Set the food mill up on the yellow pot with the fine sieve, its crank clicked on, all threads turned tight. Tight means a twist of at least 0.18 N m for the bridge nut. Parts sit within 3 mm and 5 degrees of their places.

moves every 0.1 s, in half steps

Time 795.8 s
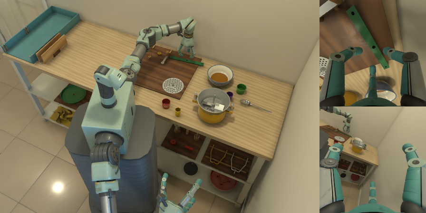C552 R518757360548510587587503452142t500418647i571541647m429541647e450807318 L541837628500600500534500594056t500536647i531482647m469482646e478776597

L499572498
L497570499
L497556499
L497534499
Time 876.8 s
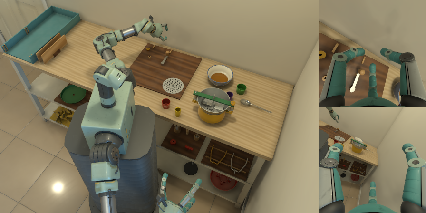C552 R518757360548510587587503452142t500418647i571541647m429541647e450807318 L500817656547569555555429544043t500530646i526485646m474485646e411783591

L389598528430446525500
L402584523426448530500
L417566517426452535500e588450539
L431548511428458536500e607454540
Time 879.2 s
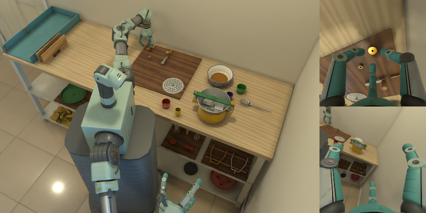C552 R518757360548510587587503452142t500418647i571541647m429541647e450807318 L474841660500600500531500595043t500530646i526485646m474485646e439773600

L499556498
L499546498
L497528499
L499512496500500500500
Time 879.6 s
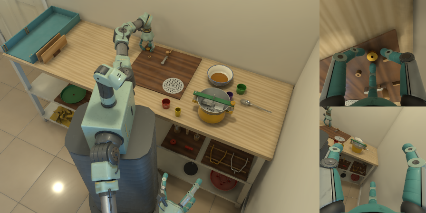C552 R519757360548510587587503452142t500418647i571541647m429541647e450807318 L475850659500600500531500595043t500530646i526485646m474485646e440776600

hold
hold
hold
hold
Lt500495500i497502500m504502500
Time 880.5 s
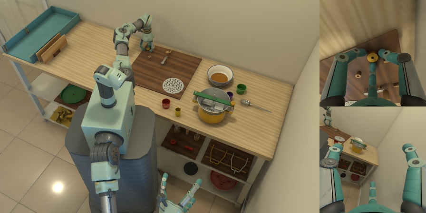C552 R518757360548510587587503452142t500418647i571541647m429541647e450807318 L475850659500600500531500595033t500523646i522487646m479488646e440777600

Lt500496500i497502500m504502500
Lt500495500i497502500m504502500
Li497502500m504502500
Lt500495500i497502500m504503500
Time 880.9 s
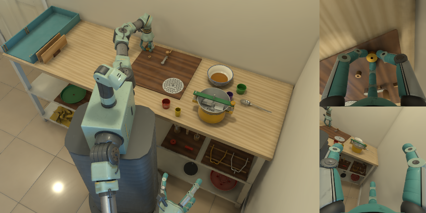C552 R518757360548510587587503452142t500418647i571541647m429541647e450807318 L475850659500600500531500595024t500518647i519489646m483490647e440777600

Lt500495500i497502500m504503500
Lt500498499i498501499m502502499
Lt500494497i492505497m508505496
Lt500490495i486508493m514508492
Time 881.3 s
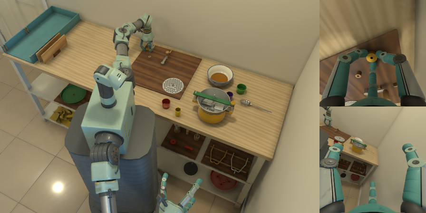C552 R518757360548510587587503452142t500418647i571541647m429541647e450807318 L475850659500600500531500595021t500517646i518490646m484491647e440777600

Lt500488494i485509492m515508491
L498490501t500491496i488507494m512506494
L497476499t500492496
L502456493500498500500
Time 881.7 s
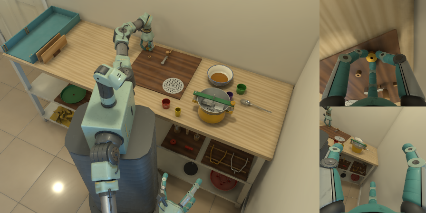C552 R519757360548510587587503452142t500418647i571541647m429541647e450807318 L475849659500600500531500595020t500516646i518490646m485492646e440776600

L509436477500494500500e473476497
L522424455500488500500
L537420428500482500500
L548422407500476500500t500491496
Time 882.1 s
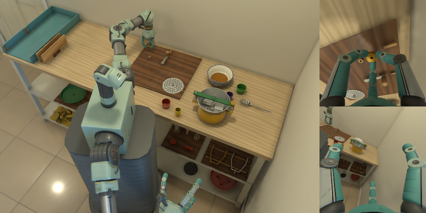C552 R518757360548510587587503452142t500418647i571541647m429541647e450807318 L479838652500600500525500597020t500516646i518490646m485492646e435772599

L557428391500472500500t500490495i485508492m514506493
L562436382500468500500t500488494i484509491m516507492e472486494
L563444380500468500500i483510490m516508491
L566450376500468500500
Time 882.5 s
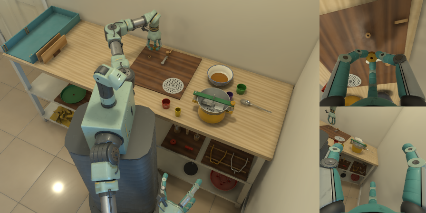C552 R518757360548510587587504452142t500418647i571541647m429541647e450807318 L489828634500600501509499600019t500516646i518490646m485491646e429769598

L564454377500468500500
L565458374498466501500
L565462374497466499500e531506508
L567464374497466499500t500489495i485508492m515506493e540516510
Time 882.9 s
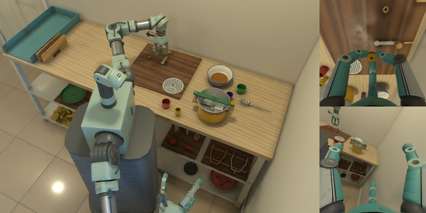C552 R518757360548510587587504452142t500418647i571541647m429541647e450807318 L499822615499600501491499600019t500516646i518490646m485492646e430768598

L567466374499466498500t500492496i488506494m511504495
L567466374500466500500
L567468374500466500500i488507494
L567470374498466501500
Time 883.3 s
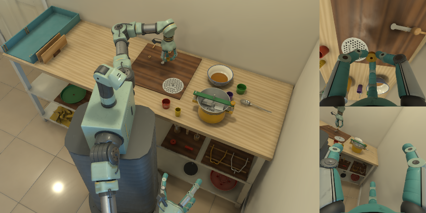C552 R518757360548510587587503452142t500418647i571541647m429541647e450807318 L510817595500600501473499596020t500516646i518490646m485491646e440770600

L568472376497466499500t500491496i486508493m513506494
L573472378497466499500t500492497i487507494m511505495
L580474384499466498500
L585474386500466500500t500492496i486507493m512505494
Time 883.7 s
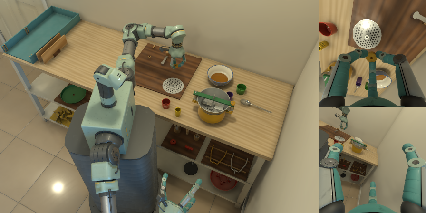C552 R518757360548510587587503452142t500418647i571541647m429541647e450807318 L522813576500600500456499590020t500516646i518490646m485491646e456770600

L588476387500466500500i487507494m511505495
L584478382500466500500
L578480378500466500500
L569482373499466498500
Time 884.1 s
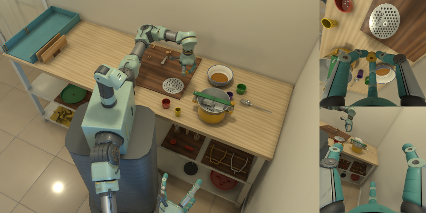C552 R519757360548510587587504452142t500418647i571541647m429541647e450807318 L536810558499600501440499580020t500516646i518490646m485491646e477770597

L561482369497466499500
L553486370497468499500
L545488376499470498500e613494438
L533494391500472500500
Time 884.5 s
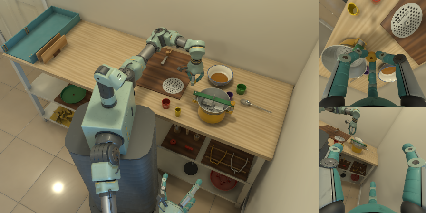C552 R519757360548510587587504452142t500418647i571541647m429541647e450807318 L544808537500600500427499568020t500516646i518490646m485491646e497770588

L521500415500478500500
L511502444
L504502471497492499500
hold
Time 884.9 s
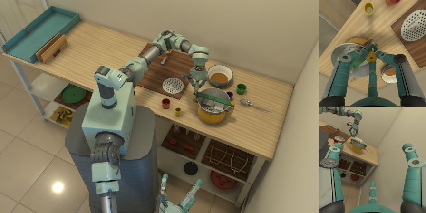C552 R519757359548510587587504452142t500418647i571541647m429541647e450807318 L547809528500600500422499562020t500516646i518490646m485491646e506769582

hold
L498498501500500500500
hold
hold
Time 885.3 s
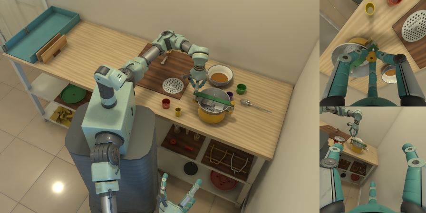C552 R518757360548510587587504452142t500418647i571541647m429541647e450807318 L547809528500600500421500562020t500516646i518490646m485491646e507770582

L497504503500494500500
L495508504500488500500
L494514507500478500500
L496518506500474500500
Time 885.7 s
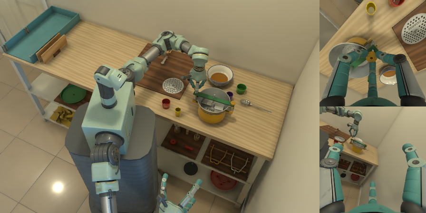C552 R518757360548510587587504452142t500418647i571541647m429541647e450808318 L546810528499600500417499556020t500516646i518490646m485491646e506770582

L496520506500476500500t501493497i486507493
L498520505500482500500
L497520503
L497522503
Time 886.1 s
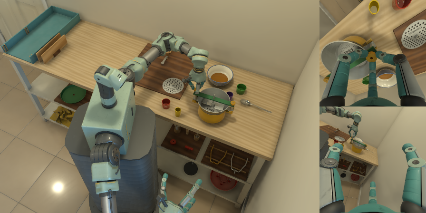C552 R518757360548510587587504452142t500418647i571541647m429541647e450808318 L546814529499600500412499548020t500516646i518490646m485491646e505773583

L496522501
L496520501
L498514501
hold
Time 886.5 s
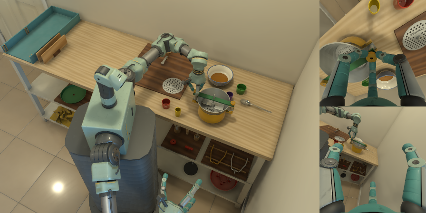C552 R519757360548510587587504452142t500418647i571541647m429541647e450808318 L546817529499600500412499548020t500516646i517490646m485491646e505775583

Lt501492496i485508492m514505493
Lt501490495i484509491m516506492
Lt501489494i482510490m518507490
Lt501489495m517507491
L498500501500522500500t501489495
L499500503500564500500t501489495i483509491
L499500503500606500500
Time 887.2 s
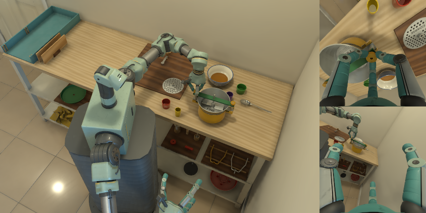C552 R518757360548510587587504452142t500418647i571541647m429541647e450808318 L546817529500600500417499556019t500516646i517489645m485491646e505774583

L501500502500634500500
L501500502500644500500
L501500502500646500500
L503500501500648500500t501489495i483511490m517506491
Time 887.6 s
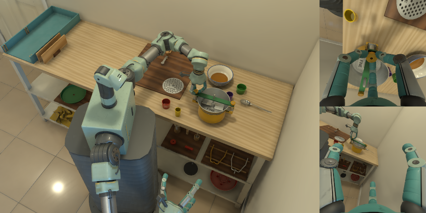C552 R518757360548510587587504452142t500418647i571541647m429541647e450808318 L547817529500600500475499597019t500515646i517489646m485491646e505772584

L502500499500648500500
L502500499500648500500
L500500500500648500500
L500500500500648500500
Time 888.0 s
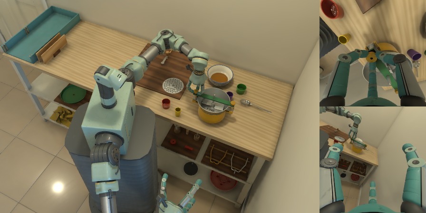C552 R518757359548510587587504452142t500418647i571541647m429541647e450808318 L547817529500600501552500586019t500515646i517490645m485491646e505769583

L499500498500646500500
L499500498498646501500
L497498499498646501500
L497498499500646500500
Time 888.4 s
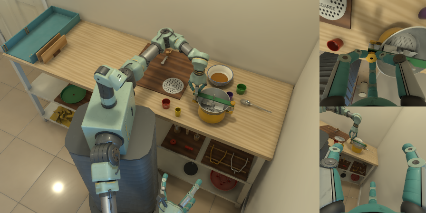C552 R518757359548510587587504452142t500418647i571541647m429541647e450807318 L547817528500600500597500524019t500515646i517490645m485491646e504766583

L497500499499648498500
L497500499499648498500t501491496i485509492m515505493
L496500500500648500500t501490495i483510490m517506491e499478498
L496498500500646500500t501490495
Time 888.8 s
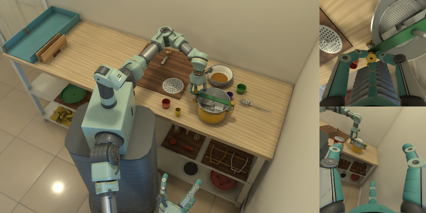C552 R518757360548510587587503452142t500418647i571541647m429541647e450807318 L547817528500600500585500447019t500515646i517489646m485491646e504764583

L496498500500646500500t501490495i482511490
L496498501498646501500t501490495i483510490
L496498501498646501500t501491496i484510492m515505493
L496498501500646500500t501490495i483510490m517506491
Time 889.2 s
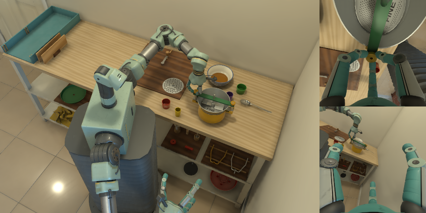C552 R518757360548510587587503452142t500418647i571541647m429541647e450807318 L546817528500600500522500403019t500515646i517489645m485491646e504761583

L497498503500646500500t501490495i482511490
L497498503499648498500t501490495
L497498503500648500500t501490495i483511490
L497498503500648500500
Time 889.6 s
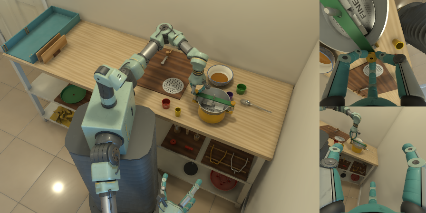C552 R518757360548510587587504452142t500418647i571541647m429541647e450807318 L546817528500600500446500416019t500515646i517489645m485491646e503759584

L497498503500646500500t501492496i485510492m516505493
L497498503500646500500t501495498i488508494m512503495
L498498505500646500500t501493497i485509492m514504494
L498498505500624500500t501491496i483510491m516505493e500486496
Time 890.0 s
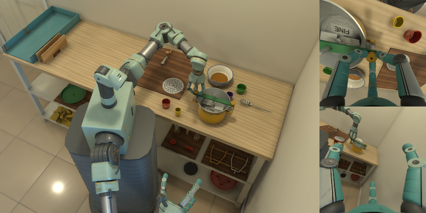C552 R518757360548510587587504452142t500418647i571541647m429541647e450807318 L546817529500600500402500479020t500516646i518490645m485491646e502757584

L497498503500582500500t501494498i486508493m512503495
Lt501494497
hold
Lt501494497
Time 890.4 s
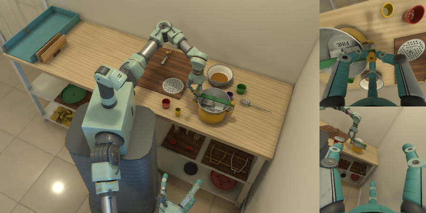C552 R519757360548510587587504452142t500418647i571541647m429541647e450808318 L546817529500600500401500514020t500516646i518489646m485490646e502756584

Lt501492497i484510492m514504494
Lt501494498i487508494m511504495
Lt500498499i496503498m504501498
L498500501t500501500i501500500m499500500
Lt500503500i502499500m498499500
L498500501t500504500i502499500m497498500
Lt500505500i503498500m497498500
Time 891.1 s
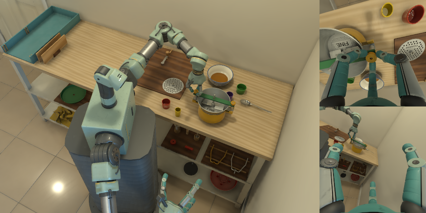C552 R518757360548510587587503452142t500418647i571541647m429541647e450807318 L546818529500600500401500514025t500518646i520488646m483489646e502756584

Lt500507500i505497500m495497500
Lt500506500i504498500
Li501500500
Lm498500500
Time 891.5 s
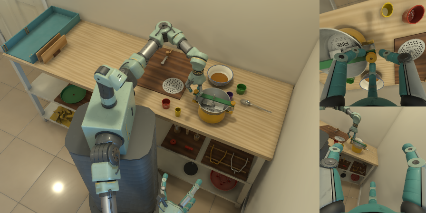C552 R518757360548510587587504452142t500418647i571541647m429541647e450807318 L546818529500600500401500514036t500526646i524486646m478486646e502756584

L498496501500494500500
L500496500500456500500
L500496500500414500500
L500496500500378500500t500501501i500500501
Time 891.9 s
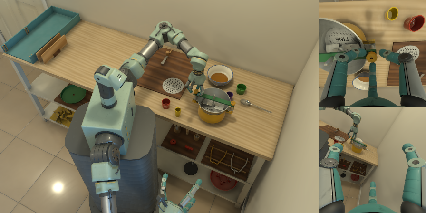C552 R518757360548510587587504452142t500418647i571541647m429541647e450807318 L546817529500600500401500489036t500526646i523487646m477487646e502756584

L498498501500362500500
L498498501500356500500
L498498501500354500500e503510501
L498498501500352500500
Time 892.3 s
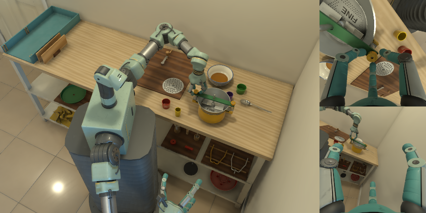C552 R518757360548510587587504452142t500418647i571541647m429541647e450807318 L546817529500600500436500423037t500527647i523487647m477487646e503759584

L498498501499352498500
L498498501500352500500
L498498501499354498500
L498498501500354500500
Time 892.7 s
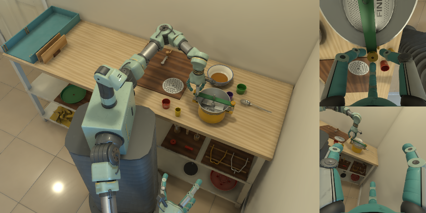C552 R518757360548510587587504452142t500418647i571541647m429541647e450808318 L546817528500600500511500401037t500527647i523487647m477487646e503761584

L499498503500354500500
L498498501500354500500
L498498501500354500500
L498498501500354500500e504508499
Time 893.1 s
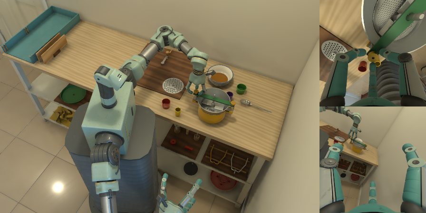C552 R518757360548510587587504452142t500418647i571541647m429541647e450807318 L547817529500600500578500437037t500527647i523487647m477487646e503763584

L498498501500354500500
L498498501500354500500
L498498501500352500500
L498498501500352500500
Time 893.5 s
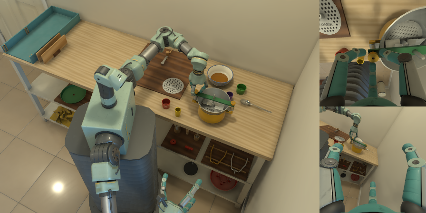C552 R518757360548510587587503452142t500418647i571541647m429541647e450807318 L547817528500600500599500512037t500527647i523487647m477487646e503765584

L498498501500354500500
L498498501500354500500
L498498501502354499500
L498498501500354500500
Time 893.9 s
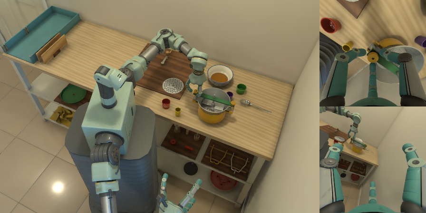C552 R518757360548510587587504452142t500418647i571541647m429541647e450807318 L547817528500600500562500579037t500527647i523487647m477487646e504768584

L498498501500354500500
L498498501500354500500
L498498501500352500500
L498498501500352500500
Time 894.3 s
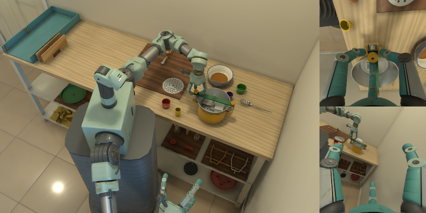C552 R518757360548510587587504452142t500418647i571541647m429541647e450807318 L547817528500600500487500599037t500527647i523487647m477487646e505771584

L498498501500354500500
L498498501500354500500e507516495
L498498501500362500500
L498498501500398500500
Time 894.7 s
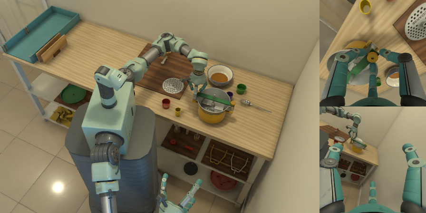C552 R518757360548510587587504452142t500418647i571541647m429541647e450808318 L547817528500600500422500562037t500527647i523487647m477487646e505774583

L498498501500440500500
hold
hold
hold
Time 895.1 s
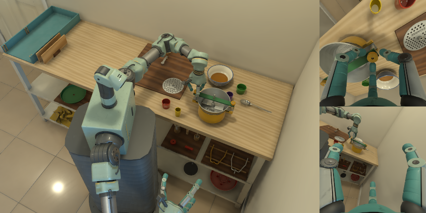C552 R518757360548510587587504452142t500418647i571541647m429541647e450808318 L547817528500600500412500547037t500527647i523487647m477487646e506775583

hold
hold
L499496503
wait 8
Lt500494500i495503500m504502500
hold
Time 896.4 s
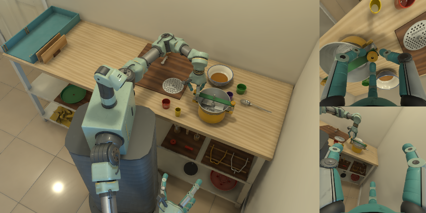C552 R518757360548510587587504452142t500418647i571541647m429541647e450808318 L547817529500600500412500547035t500526647i522487647m478487646e505775583

Lt500494500i495503500m504502500
Lt500494500i495503500m504502500
Lt500494500i495503500m504502500
Lt500494499i499501499m504502500
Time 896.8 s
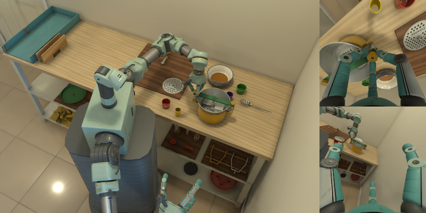C552 R518757360548510587587504452142t500418647i571541647m429541647e450808318 L547817528500600500412500547024t500519647i518490648m482490647e505775583

Lt500500499m504503500
Lt500495498i493504497m504502498
Lt500490496i487508494m509506495
Lt500488495i484509493m511507494
L496498501500524500500t500488495i486509493
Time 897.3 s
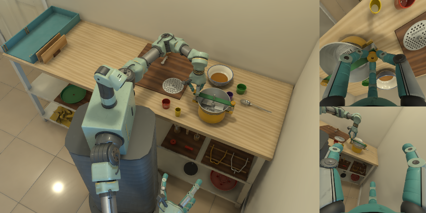C552 R518757360548510587587504452142t500418647i571541647m429541647e450808318 L547817528500600500412500547021t500518647i516490647m484491646e506775583

L499498503500566500500
L499498503500606500500m511506494
L499498503500632500500
L499498503500642500500
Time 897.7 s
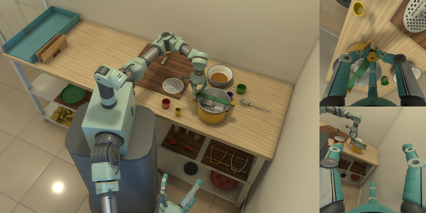C552 R518757360548510587587503452142t500418647i571541647m429541647e450808318 L547817529500600501448499586021t500517647i516490647m484491646e505773583

L499498503500646500500
L499498503500646500500
L498498501498646501500
L498498501498646501500
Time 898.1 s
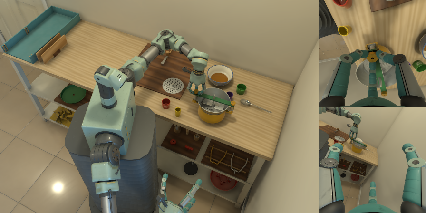C552 R518757360548510587587504452142t500418647i571541647m429541647e450808318 L547817529500600500524500597021t500517647i516490647m484491646e505770584

L498498501498646501500
L496498501500646500500
L496498501499648498500i488510494m512506494
L496498501499648498500
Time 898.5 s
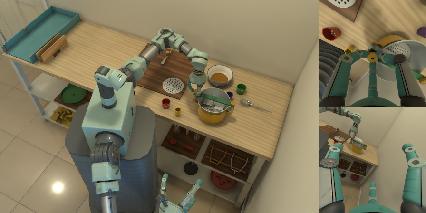C552 R519757360548510587587504452142t500418647i571541647m429541647e450808318 L547817529500600500586500551020t500517647i516490647m483491646e504767584

L496498501500648500500
L496498501500646500500t500488495i487511493m514507493e499476498
L497498503500646500500t500487494i486512492m516507492
L499498503500646500500t500485493i484512491m518508491
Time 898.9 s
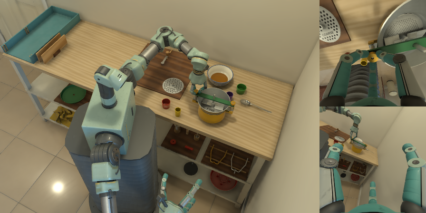C552 R519757360548510587587504452142t500418647i571541647m429541647e450808318 L547817529500600500597500474020t500517647i516490647m483491646e503764584

L499498503500646500500
L497498503500646500500
L497498503500646500500
L497498503500648500500
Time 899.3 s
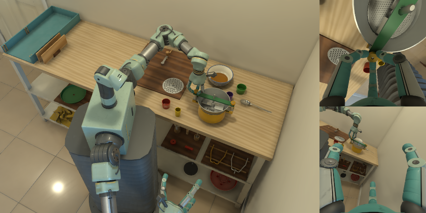C552 R518757359548510587587504452142t500418647i571541647m429541647e450808318 L547817529500600500550500413020t500517647i516491647m484491646e503762584

L497498503500648500500
L499498503500648500500
L499500503500646500500
L499500503500646500500
